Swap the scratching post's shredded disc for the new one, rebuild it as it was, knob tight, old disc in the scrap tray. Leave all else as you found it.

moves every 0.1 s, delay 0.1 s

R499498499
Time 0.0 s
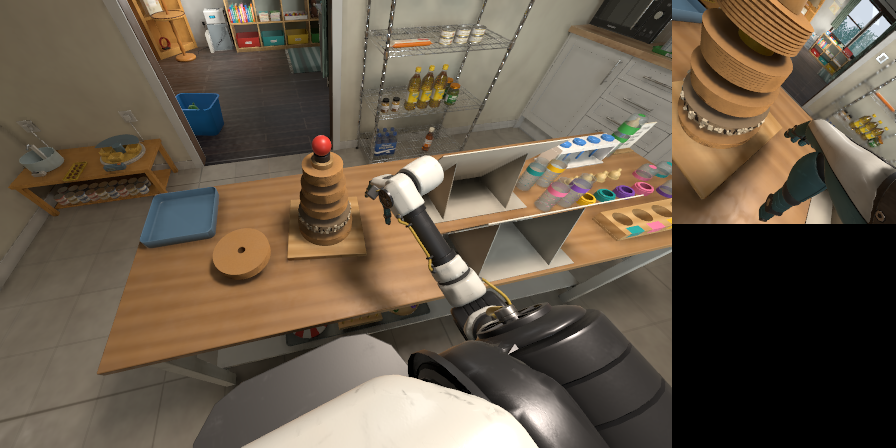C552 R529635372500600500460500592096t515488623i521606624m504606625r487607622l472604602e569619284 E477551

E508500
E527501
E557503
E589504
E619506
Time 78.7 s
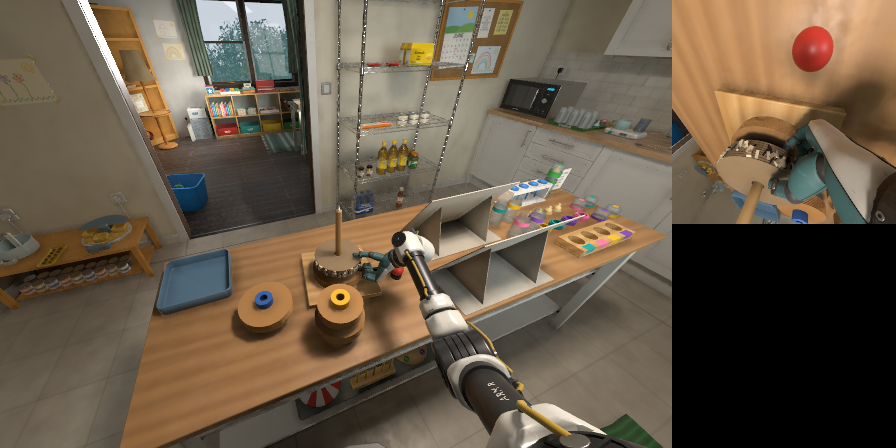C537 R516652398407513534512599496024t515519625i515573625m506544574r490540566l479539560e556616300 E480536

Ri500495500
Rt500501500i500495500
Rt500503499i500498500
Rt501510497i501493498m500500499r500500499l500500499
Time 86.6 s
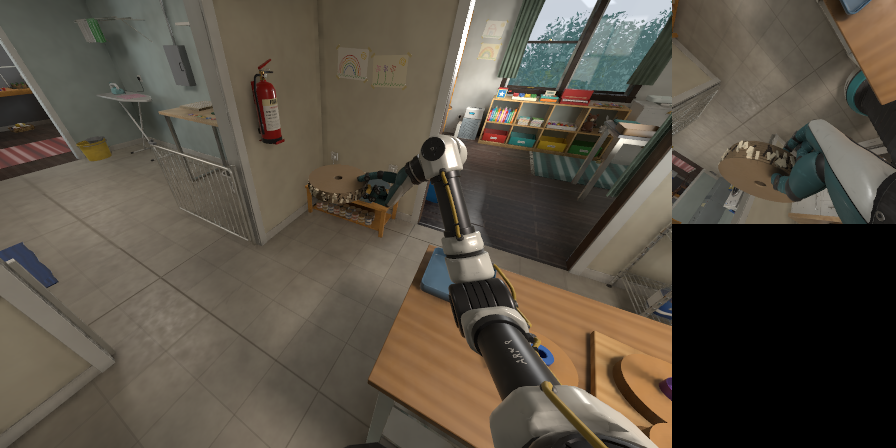C537 R515579398406508534507600498015t514526624i515567625m507545563r490543556l478542551e561595315 E480536

B541549462
B544551460
B545552458
B545552458
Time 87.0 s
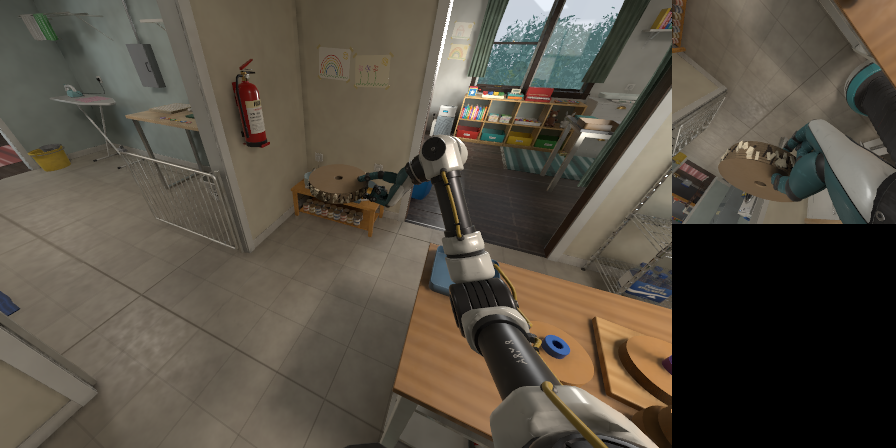C537 R516579398406508534508600497015t514526624i515567625m507545563r490543556l478542551e563595314 E480536

B544551459
Rt503517496 B542549462
B538545465
B533539469
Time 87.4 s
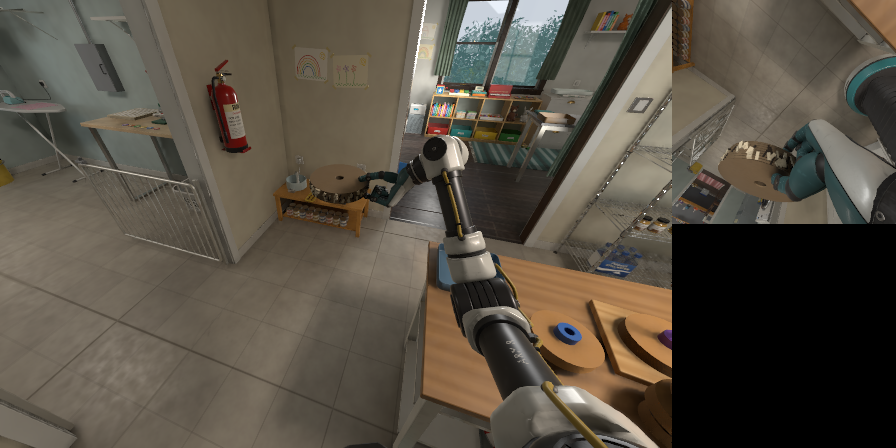C537 R517579398406508535508600497015t514526624i515567625m507545563r490543556l478542551e564595314 E480536

B527532474
B521525480
B514517487
B507508494
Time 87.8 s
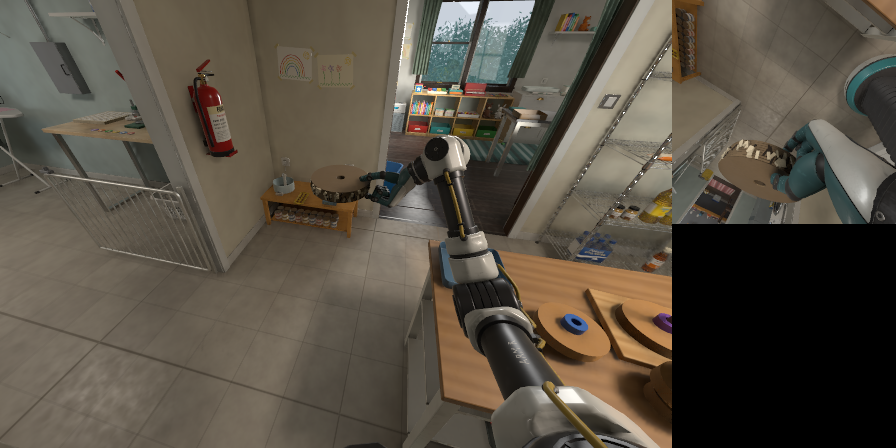C537 R518579398406508535508600497015t515526625i515567625m507545563r490543556l478542551e566595313 E480536

B504502497
B508500495
B516500490
B525500485
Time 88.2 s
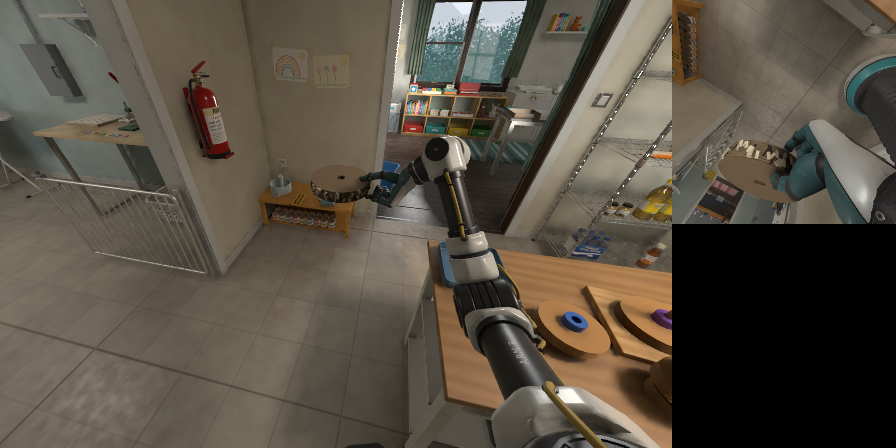C537 R517579398406508535507600498015t515526625i515567625m507545563r490543556l478542551e564595315 E480536

B533500481
B538500477
B543500474
B546500472
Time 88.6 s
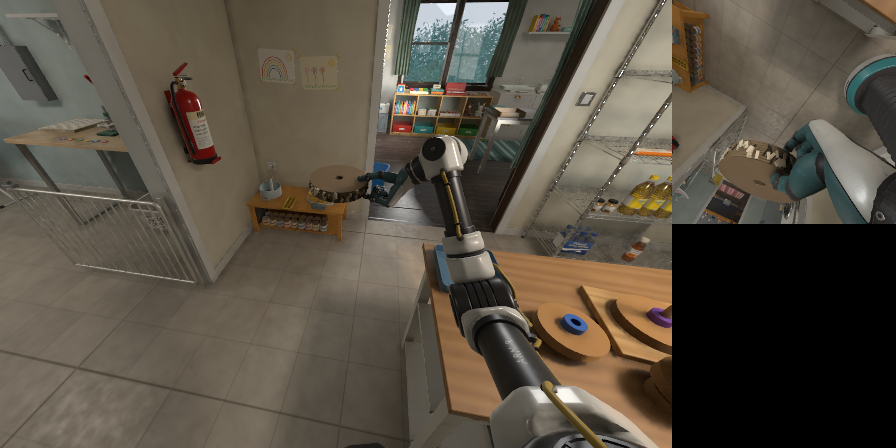C537 R516579398406508534508600497015t515526625i515567625m507545563r490543556l478542551e563595315 E480536

B547500472
B547500472
B547500472
B545500473
